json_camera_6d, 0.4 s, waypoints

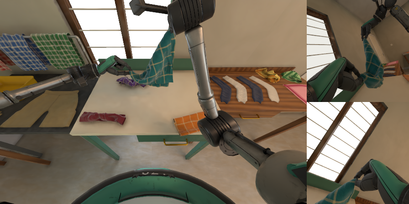R 69 -272 373, 2 -3 100, 16 -99 -3, 0, tips 14 41 125, 18 53 126, 6 45 63, -10 43 56, -22 41 51. L -120 -151 503, 79 22 57, -47 81 34, 0, tips 16 -40 123, 16 -55 124, 7 -45 63, -10 -43 56, -22 -42 51. Base. Head 0 48. Camera 1393, 0 -64 -77
{"right": {"position": [0.069, -0.272, 0.373], "rotation": [-0.987, -0.158, 0.012, 0.157, -0.987, -0.034], "gripper": 0.000, "thumb": [0.014, 0.041, 0.125], "index": [0.018, 0.053, 0.126], "middle": [0.006, 0.045, 0.063], "ring": [-0.010, 0.043, 0.056], "little": [-0.022, 0.041, 0.051]}, "left": {"position": [-0.120, -0.151, 0.503], "rotation": [0.390, 0.541, -0.745, -0.471, 0.812, 0.344], "gripper": 0.000, "thumb": [0.016, -0.040, 0.123], "index": [0.016, -0.055, 0.124], "middle": [0.007, -0.045, 0.063], "ring": [-0.010, -0.043, 0.056], "little": [-0.022, -0.042, 0.051]}, "base": [0.000, 0.000, 0.000], "head": [0.001, 0.839]}

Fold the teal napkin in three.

{"right": {"position": [0.057, -0.285, 0.356], "rotation": [-0.986, -0.087, 0.141, 0.075, -0.993, -0.088], "gripper": 0.000, "thumb": [0.017, 0.055, 0.119], "index": [0.019, 0.038, 0.120], "middle": [0.007, 0.045, 0.063], "ring": [-0.010, 0.043, 0.056], "little": [-0.021, 0.041, 0.051]}, "left": {"position": [-0.094, -0.134, 0.524], "rotation": [0.424, 0.471, -0.773, -0.500, 0.834, 0.233], "gripper": 0.000, "thumb": [0.016, -0.047, 0.121], "index": [0.017, -0.047, 0.121], "middle": [0.007, -0.045, 0.063], "ring": [-0.010, -0.043, 0.056], "little": [-0.021, -0.041, 0.051]}, "base": [0.000, 0.000, 0.000], "head": [0.001, 0.839]}
